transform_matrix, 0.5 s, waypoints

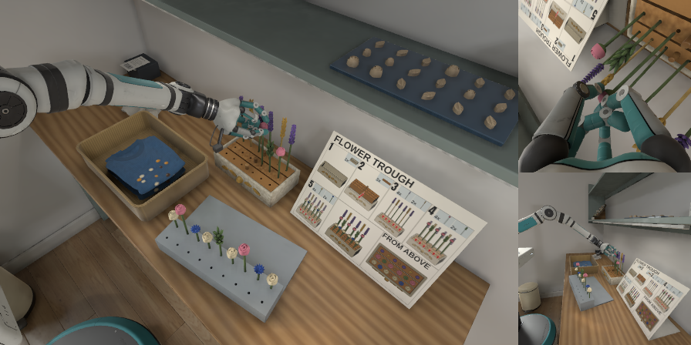R 876 -22 244, 69 -57 -44, 65 76 1, 25, tips 0 -14 148, -11 3 116, 15 20 146, -14 19 146, 21 7 90. Base. Camera 379 -506 847, 46 46 -76, 72 -69 2
matrix: -0.330 0.645 0.689 0.876 0.296 0.764 -0.574 -0.022 -0.897 0.015 -0.442 0.244; gripper: 0.025; thumb: 0.000 -0.014 0.148; index: -0.011 0.003 0.116; middle: 0.015 0.020 0.146; ring: -0.014 0.019 0.146; little: 0.021 0.007 0.090
base: 0.000 0.000 0.000

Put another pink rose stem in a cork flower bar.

matrix: -0.330 0.645 0.690 0.876 0.295 0.764 -0.574 -0.022 -0.897 0.014 -0.442 0.235; gripper: 0.010; thumb: 0.000 -0.008 0.146; index: -0.013 0.004 0.112; middle: 0.012 0.016 0.144; ring: -0.011 0.016 0.144; little: 0.020 0.007 0.094
